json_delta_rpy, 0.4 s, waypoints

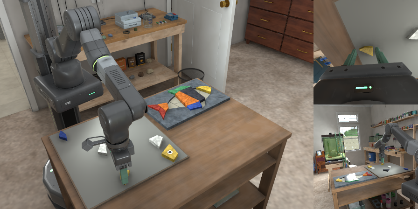R 749 -141 46, 0 0 -100, -95 32 0, 57. Base. Camera 1300 -426 719, -65 52 -56, 64 77 -3

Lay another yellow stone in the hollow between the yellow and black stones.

{"arm": {"position": {"x": 0.4, "y": -0.1, "z": -13.0}, "rotation": {"roll": 0.0, "pitch": -0.1, "yaw": 0.0}}, "base": {"forward": 0.0, "left": 0.2, "turn_left": 0.0}}
